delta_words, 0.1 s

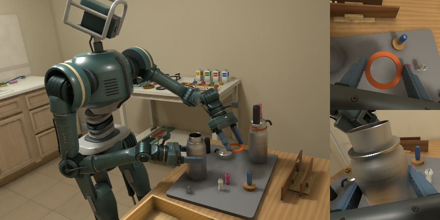R 82 520 965, 98 17 6, 6 0 -100, 75. L 225 491 971, 36 80 -47, -78 -2 -62, 64. Base. Camera 631, -3 32 95, 100 9 0

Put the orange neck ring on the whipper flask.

R left 1 down 3 away 10 tipaway 0 close 10 L left 35 up 50 cw 8 close 10 B500500500
